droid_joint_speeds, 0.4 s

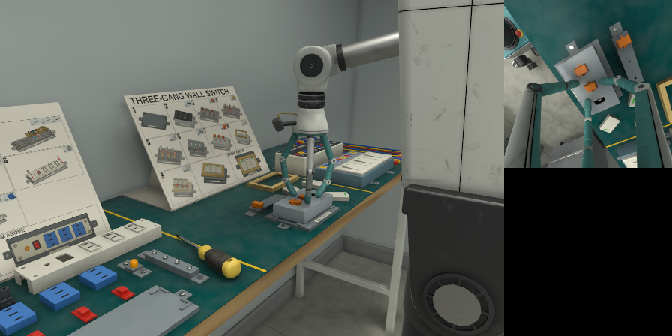R joints 38 83 -54 107 -101 75 -98, 383 -420 51, 0 0 -100, 52 -85 0, 46, tips 0 -27 199, 29 16 199, -24 14 199. Torso joints 397. Base. Camera -28 354 359, 57 -77 -27, -80 -59 1

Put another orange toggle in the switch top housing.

[0.01, 0.01, 0.01, 0.01, 0.02, 0.02, 0.00, 0.70, 0.000, -0.002, 0.003, 0.004, 0.002, 0.003, 0.007, -0.002, 0.003, 0.000, 0.000, 0.000, 0.000]
